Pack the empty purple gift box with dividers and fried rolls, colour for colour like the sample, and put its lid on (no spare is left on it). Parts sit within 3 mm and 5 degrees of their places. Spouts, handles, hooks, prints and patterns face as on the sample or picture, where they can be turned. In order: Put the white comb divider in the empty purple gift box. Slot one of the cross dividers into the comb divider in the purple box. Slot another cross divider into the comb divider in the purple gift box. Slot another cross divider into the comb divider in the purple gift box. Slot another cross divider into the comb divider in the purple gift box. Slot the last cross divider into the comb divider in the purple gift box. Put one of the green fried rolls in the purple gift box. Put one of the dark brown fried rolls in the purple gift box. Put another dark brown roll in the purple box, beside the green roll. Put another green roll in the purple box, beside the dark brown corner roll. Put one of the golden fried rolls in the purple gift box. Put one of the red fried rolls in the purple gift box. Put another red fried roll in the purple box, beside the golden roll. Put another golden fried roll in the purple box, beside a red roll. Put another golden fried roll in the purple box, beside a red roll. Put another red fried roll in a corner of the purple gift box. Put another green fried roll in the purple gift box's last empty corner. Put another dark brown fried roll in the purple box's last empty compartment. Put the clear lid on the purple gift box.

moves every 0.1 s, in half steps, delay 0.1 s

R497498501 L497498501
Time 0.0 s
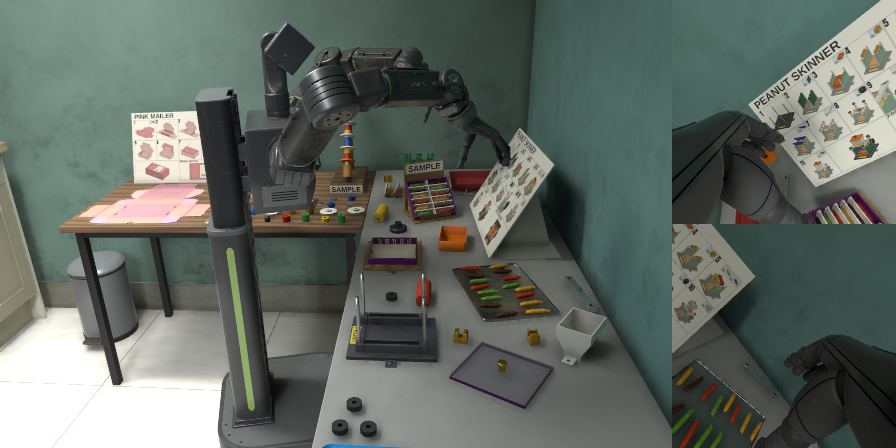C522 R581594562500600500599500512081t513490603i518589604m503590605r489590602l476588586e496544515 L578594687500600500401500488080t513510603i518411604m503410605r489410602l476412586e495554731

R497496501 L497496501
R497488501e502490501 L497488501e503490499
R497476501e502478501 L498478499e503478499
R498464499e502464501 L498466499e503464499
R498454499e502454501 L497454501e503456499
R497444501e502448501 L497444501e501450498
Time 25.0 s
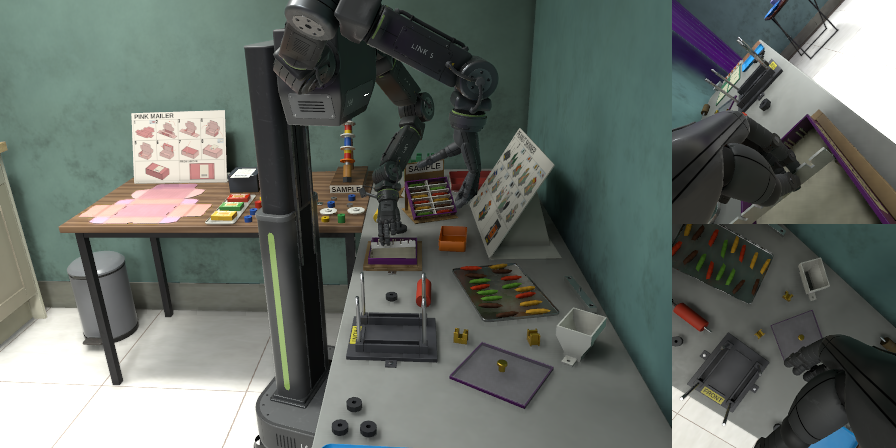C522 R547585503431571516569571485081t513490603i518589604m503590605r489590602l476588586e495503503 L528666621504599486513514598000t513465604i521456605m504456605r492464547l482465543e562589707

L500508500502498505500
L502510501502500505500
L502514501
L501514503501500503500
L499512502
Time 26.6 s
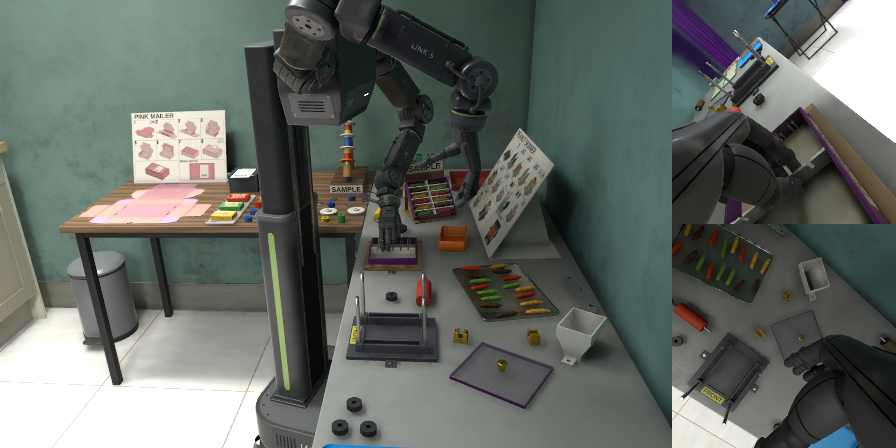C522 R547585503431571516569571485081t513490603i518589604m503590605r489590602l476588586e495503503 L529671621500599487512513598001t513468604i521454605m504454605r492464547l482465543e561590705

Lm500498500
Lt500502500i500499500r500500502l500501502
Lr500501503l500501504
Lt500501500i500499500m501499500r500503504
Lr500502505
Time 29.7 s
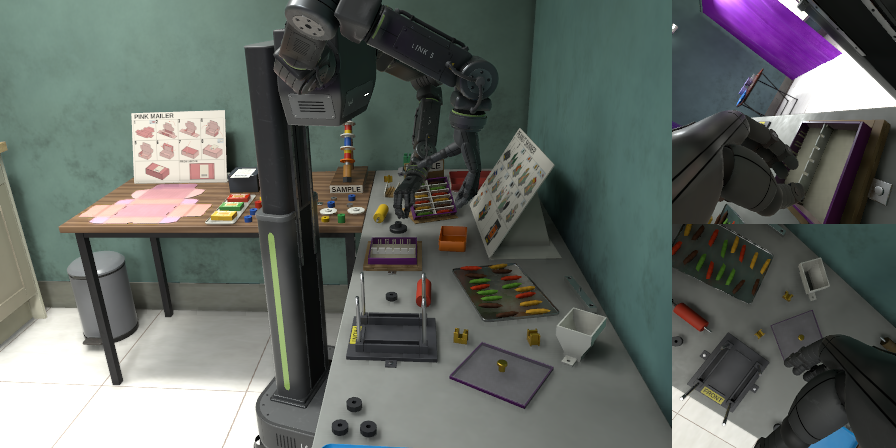C522 R547585503431571516569571485081t513490603i518589604m503590605r489590602l476588586e495503503 L544653640496595469564527572012t513473604i520448605m505448605r492466556l482467550e573563718

L543472602521536487500e477440545
L546474606525534484500e459450553
L546474606528530483500e453456551
L538478592527524485500e463464537
L530484569520516488500
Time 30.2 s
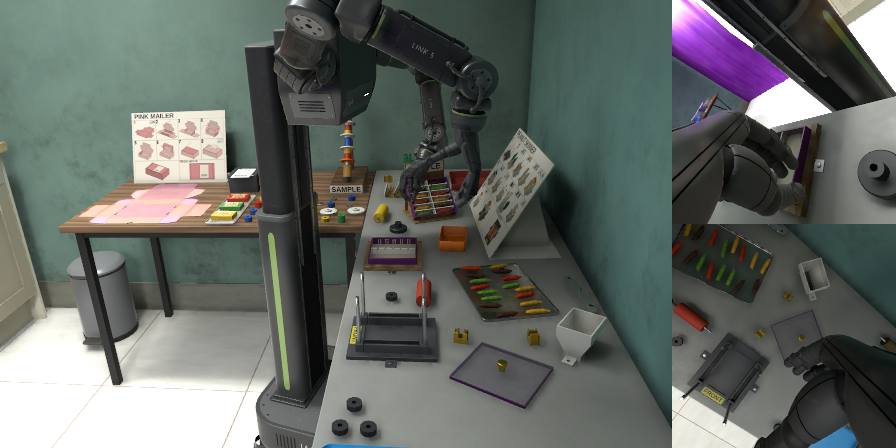C522 R547585503431571516569571485081t513490603i518589604m503590605r489590602l476588586e494503503 L553647665499599486584508554012t513473604i520448605m505448605r492466556l482467550e566549730

L517490539513510493500
L507496516506504497500
hold
hold
hold
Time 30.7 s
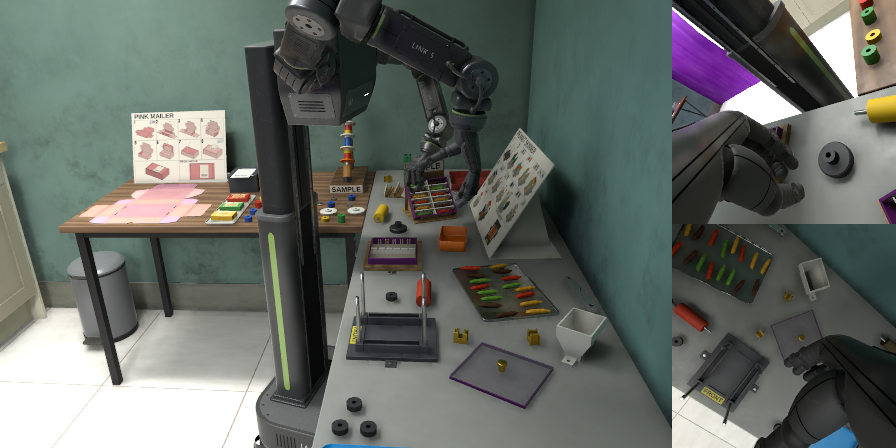C522 R547585503431571516569571485081t513490603i518589604m503590605r489590602l476588586e495503503 L557645672503600494587501549012t513473604i520448605m505448605r492466556l482467550e564547731

hold
hold
hold
L498498499
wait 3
B502500505
B509501518
B518502536
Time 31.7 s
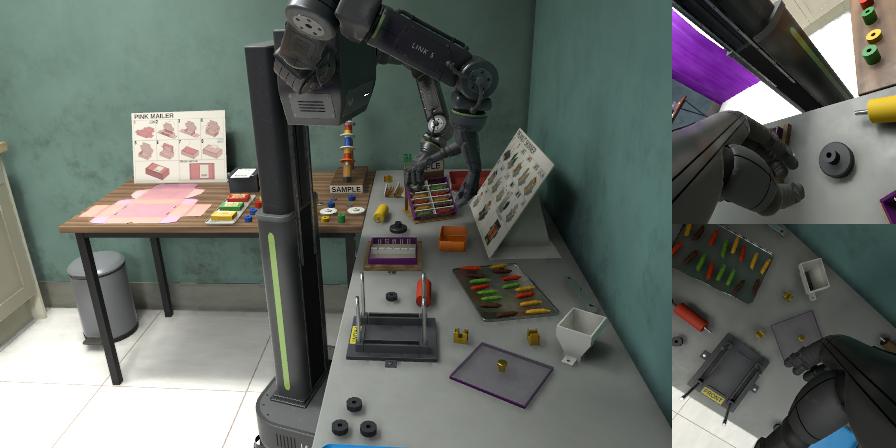C522 R548585503431571515569571485081t513490603i518589604m503590605r489590602l476588586e495503503 L557645672503600494587501550012t513473604i520448605m505448605r492466556l482467550e564547732

B526504551
B531504560
B531504562
B528504556
B522504544
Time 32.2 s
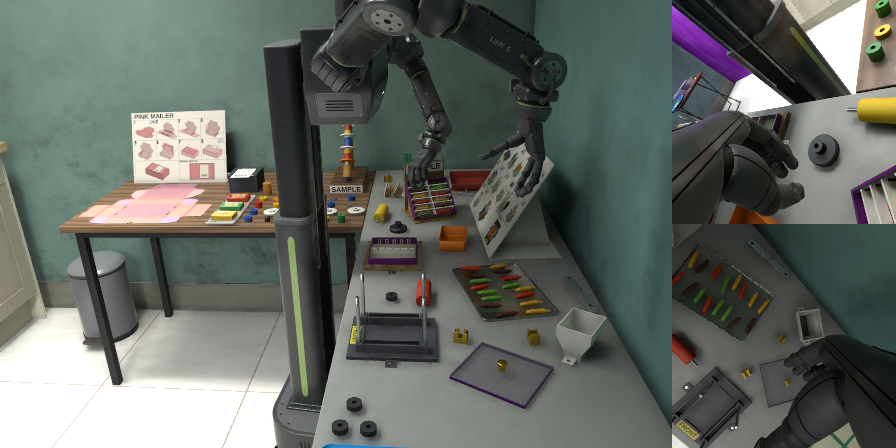C522 R583585514429571503571571498081t513490603i518589604m503590605r489590602l476588586e531503504 L561645681504600494576501565012t513473604i520448605m505448605r492466556l482467550e557547741

L490498501 B513502526
hold
hold
hold
hold
